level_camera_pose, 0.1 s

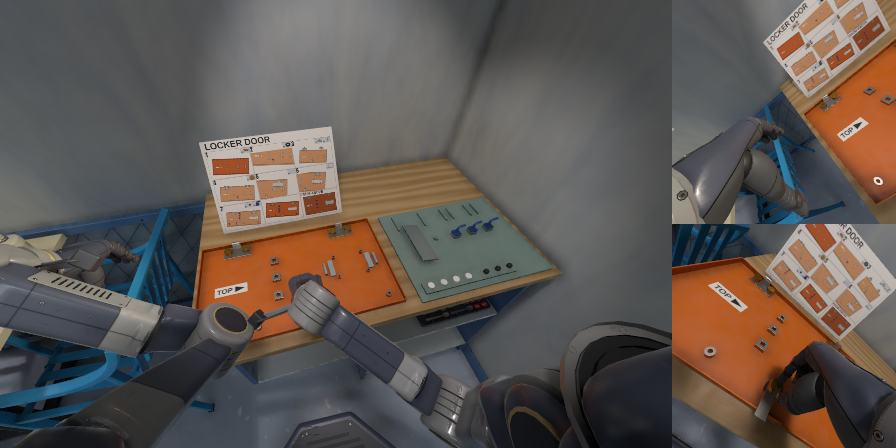R -84 614 293, 1 100 -1, -31 1 95, 2, tips 15 35 124, 16 59 126, 7 44 74, -10 41 66, -22 39 60. L -424 444 260, 0 100 0, 19 0 -98, 96, tips 15 12 123, 21 -106 124, 4 -106 125, -13 -107 122, -28 -104 102. Base. Camera 667, 0 73 68, 100 0 0
R479654323501600499469501595002t500500500i500500500m500500500r500500500l500500500 L394611315500600500519500402096t500500500i500500500m500500500r500500500l500500500 B500500500

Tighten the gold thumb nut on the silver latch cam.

R479653323500600499431501573001t499500500i500499500m500500499
